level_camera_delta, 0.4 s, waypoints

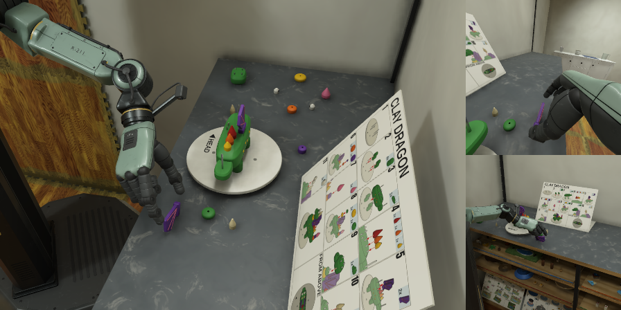R -133 654 549, 41 85 -33, -28 -22 -93, 54, tips 20 6 149, 19 106 150, 8 52 89, -13 48 79. Base. Camera 715, 0 69 72, 100 1 0

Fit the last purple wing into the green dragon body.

R500498498501495500499t500501500i500499500m500500500r500500501 B500500500
